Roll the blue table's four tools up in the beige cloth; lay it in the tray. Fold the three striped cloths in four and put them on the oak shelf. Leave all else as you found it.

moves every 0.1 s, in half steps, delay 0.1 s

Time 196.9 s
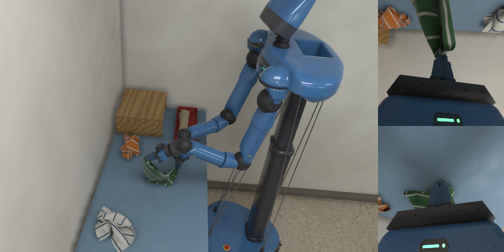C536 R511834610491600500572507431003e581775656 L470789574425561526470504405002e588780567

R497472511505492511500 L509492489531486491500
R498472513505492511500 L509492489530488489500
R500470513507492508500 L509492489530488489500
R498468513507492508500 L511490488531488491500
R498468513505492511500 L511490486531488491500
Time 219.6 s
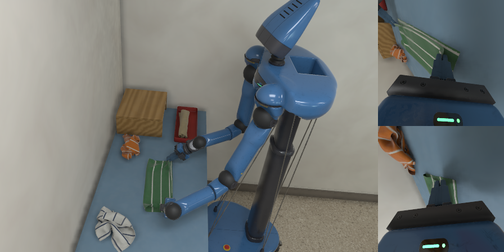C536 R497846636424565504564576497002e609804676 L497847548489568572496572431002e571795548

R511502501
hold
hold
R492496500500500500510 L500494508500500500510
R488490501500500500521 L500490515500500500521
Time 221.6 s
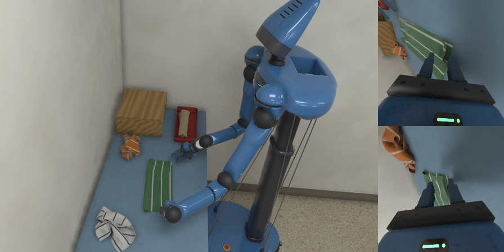C536 R505842636424564504564576497035e615804680 L497843541489568572497572431035e568793544

R498478494493512496500 L501484489
R499458488487522491500 L500468477
R497460484485526490500 L497464476
R495472485485526490500 L498470480499500502500
R493486483485526490500 L499474482489502505500
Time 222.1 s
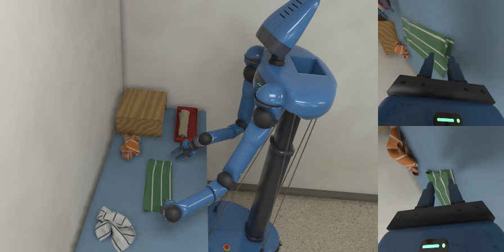C536 R505836634428569509567572482035e610804677 L497838537489568572497572431035e567792542

R492498481485526490500 L499476484479506508500
R492502479485526490500 L502476487476508509500
R491502478484526488500 L502478487476508511500
R491502476484526488500 L502478485476506511500
R490504474485526490500 L502480485476506509500
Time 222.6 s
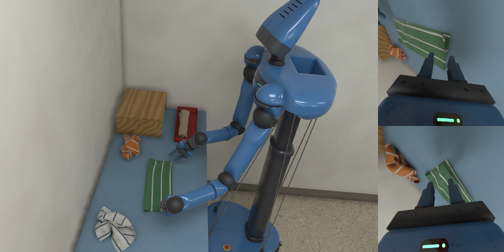C536 R502835628438577515565561455035e600803669 L497831533486579560488558420035e569793544

R488504474485526490500 L502480487476508509500
R486504473485526490503 L502480487474508512500
R485504471483526491500 L504480486474508512500
R487504469482526489500 L504482486476506509500
R484504467484526488500 L505482488476506509500
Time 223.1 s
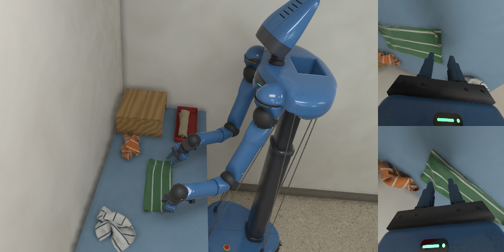C536 R499836620451586516555544429038e587799659 L497825528480590538476533409035e573796549

R482506466485526490500 L505482488476508511500
R480508462485526490500 L505484488476508511500
R480508462485526490500 L505484490476506509500
R480508460483526491500 L506486492474506510500
R479510458482526489500 L506486492474508512500
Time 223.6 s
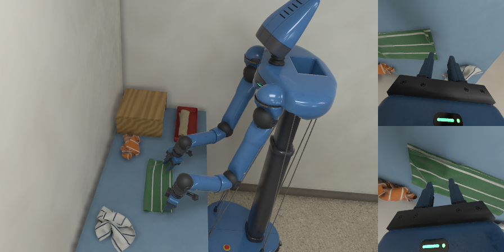C536 R494838611463592514539529413038e578794651 L499821525474594520469511406035e576798552

R477510457484526488500 L508488493476508511500
R476512455485526490500 L508490493478506509500
R474514454483526491500 L505494494485504506500
R474514454483526491500
R471516450483526491500
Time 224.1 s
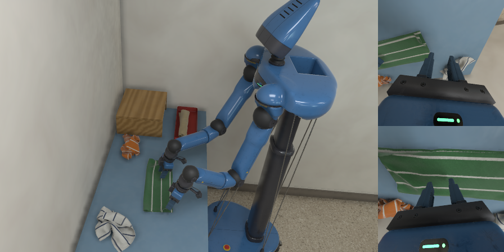C536 R487842598476597507517511402038e565784643 L500818523466594501463488408035e582800557

R471518452485524490500
R483510472490514495500
hold
hold
hold
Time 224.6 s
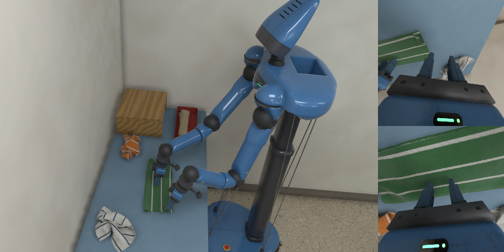C536 R482845589483599500501500400038e555774636 L500818523466594501463488408035e582800557

hold
R508506498500500500503
R513512496500500500504
R512514499
R511512501
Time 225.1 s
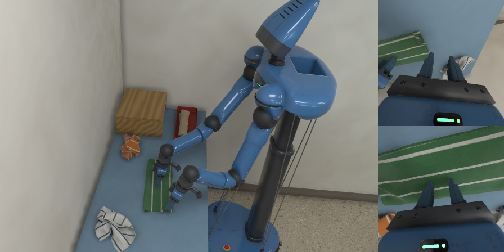C536 R483846589483598500501500400038e557775636 L500818523466594501463488408035e582800557

R506510500
R502510499
R500510500
R500508500
R500504500
